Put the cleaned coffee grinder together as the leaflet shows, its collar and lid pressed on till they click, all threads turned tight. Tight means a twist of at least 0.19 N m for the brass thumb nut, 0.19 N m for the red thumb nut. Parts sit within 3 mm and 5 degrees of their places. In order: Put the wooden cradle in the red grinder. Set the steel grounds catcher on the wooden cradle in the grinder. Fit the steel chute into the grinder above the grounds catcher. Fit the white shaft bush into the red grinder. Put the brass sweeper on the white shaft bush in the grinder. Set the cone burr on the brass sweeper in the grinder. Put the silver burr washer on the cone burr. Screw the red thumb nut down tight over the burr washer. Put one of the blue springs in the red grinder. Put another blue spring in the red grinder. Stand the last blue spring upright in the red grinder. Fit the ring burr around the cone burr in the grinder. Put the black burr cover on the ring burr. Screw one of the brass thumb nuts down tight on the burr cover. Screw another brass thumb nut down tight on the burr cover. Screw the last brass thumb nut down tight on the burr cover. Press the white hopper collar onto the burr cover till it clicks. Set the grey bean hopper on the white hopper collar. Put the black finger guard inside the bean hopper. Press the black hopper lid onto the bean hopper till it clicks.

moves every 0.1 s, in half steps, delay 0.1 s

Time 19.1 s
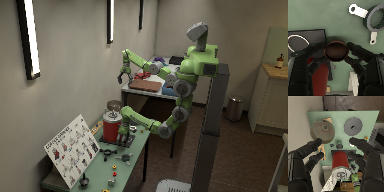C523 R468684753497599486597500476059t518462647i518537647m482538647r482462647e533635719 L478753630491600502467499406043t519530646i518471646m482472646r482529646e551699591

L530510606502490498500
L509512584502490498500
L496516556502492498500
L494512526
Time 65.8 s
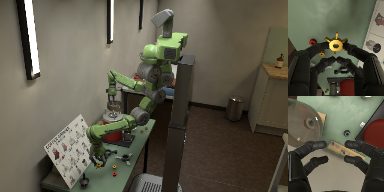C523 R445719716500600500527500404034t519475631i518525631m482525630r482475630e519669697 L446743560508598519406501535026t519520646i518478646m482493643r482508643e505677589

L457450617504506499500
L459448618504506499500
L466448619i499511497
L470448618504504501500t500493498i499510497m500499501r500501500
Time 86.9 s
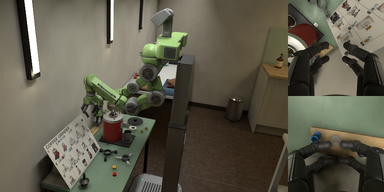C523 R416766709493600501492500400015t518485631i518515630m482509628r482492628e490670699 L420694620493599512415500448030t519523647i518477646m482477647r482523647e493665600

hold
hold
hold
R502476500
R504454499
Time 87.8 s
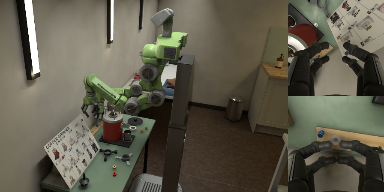C523 R419756708492600501492500400014t518485631i518515631m482508628r482492628e498673697 L420694620493599512415500448030t519523647i518477646m482477647r482523647e493665600

R581496479
R564498483
R537500490
hold
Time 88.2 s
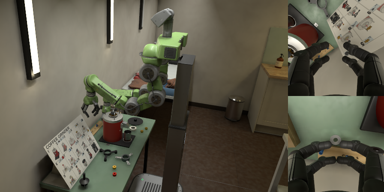C523 R434754704492600501492500400014t518485631i518515631m482508628r482492628e515678695 L420693620493599512415500448030t519523647i518477646m482477647r482523647e493665600

hold
hold
R502498502
R504488501e500490500 L504488499e498492500
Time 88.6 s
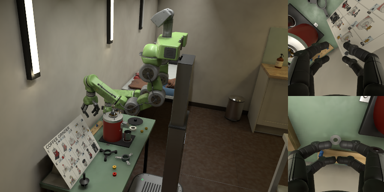C523 R436755704493600501492500400014t518485631i518515631m482508628r482492628e516678694 L420694620493599512415500448030t519523647i518477646m482477647r482523647e493665600

R504472499e500478500 L504470499e498478500
R502458500e498468500 L502456500e496462501
R500456500e498464500 L502456500e498460500
R500460500e498464500 L502462500e498462500
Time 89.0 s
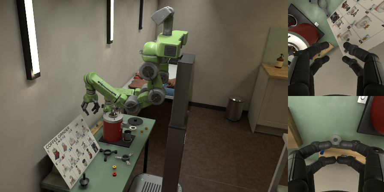C523 R436749704493600501492500400014t518485631i518515631m482508628r482492628e516675694 L420688620493599512415500448030t519523647i518477646m482477647r482523647e493660600

R502470500e498466500 L502470500e500470500
Re496472499 Le502482502
hold
hold
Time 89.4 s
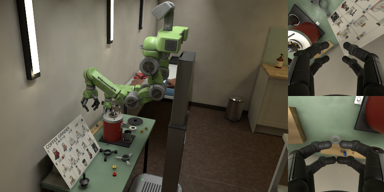C523 R436743704493600501492500400014t518485631i518515631m482508628r482492628e516668695 L420682620493599512415500448030t519523647i518477646m482477647r482523647e493654600

hold
hold
R505466495500504500500
R509430486500508498500
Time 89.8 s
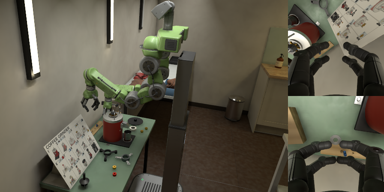C523 R436744704493600501492500400014t518485631i518515631m482508628r482492628e516667694 L420683620493599512415500448030t519523647i518477646m482477647r482523647e493654600

R516400470500512498500
R523388456500512498500
R529386440500512498500
R535392428500510498500
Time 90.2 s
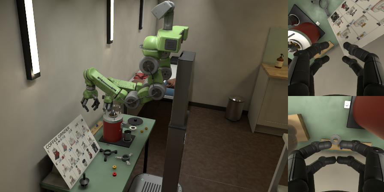C523 R439726698493600501485500401014t518485631i518515631m482508628r482492628e520665693 L420683620493599512415500448030t519523647i518477646m482477647r482523647e493654600

R540402417500510498500
R539414409500508500500
R532438398500506500500
R523464394500506498500
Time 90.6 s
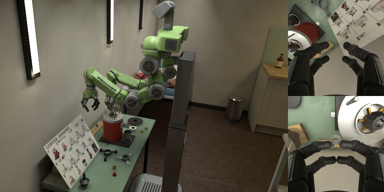C523 R446705682492600502478500402014t518485631i518515631m482508628r482492628e525661690 L420683620493599512415500448030t519523647i518477646m482477647r482523647e493654600

R511492413
R501508440498504498500
R499512469
R500504490498500500500 L502498502
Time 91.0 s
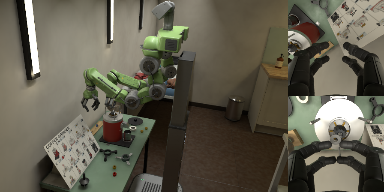C523 R448702664493600503475501403014t518485631i518515631m482508628r482492628e523661686 L420683620493599512415500448030t519523647i518477646m482477647r482523647e493654600

hold
hold
hold
hold
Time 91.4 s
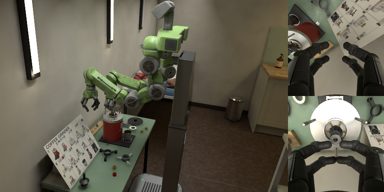C523 R448703663493600502475500403014t518485631i518515631m482508628r482492628e523661686 L420683620493599512415500448030t519523647i518477646m482477647r482523647e493654600

hold
R504500499
hold
R504498501
hold
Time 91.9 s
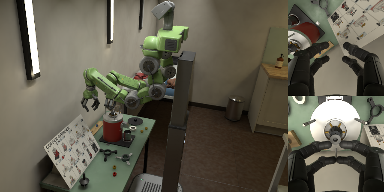C523 R448703663493600502475500403014t518485631i518515631m482508628r482492628e523661686 L420683620493599512415500448030t519523647i518477646m482477647r482523647e493654600

hold
R500502502499500496500
R498506502499500494500
R498510502
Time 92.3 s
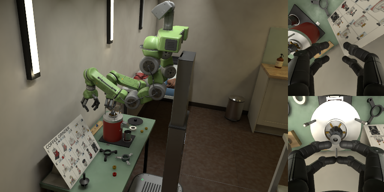C523 R448703663494600502475500403014t518485631i518515631m482508628r482492628e523661686 L420683620493599512415500448030t519523647i518477646m482477647r482523647e493654600

R500516500500500498500
R502522500
R502522500t500505497i500495498m500499500
R502514502
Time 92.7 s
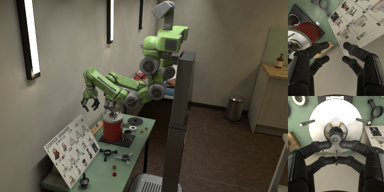C523 R448706663497600501475500403014t518485631i518515631m482508628r482492628e522662686 L420683620493599512415500448030t519523647i518477646m482477647r482523647e493654600

hold
hold
Rt500504498m500500501
Rt500503498i500496498
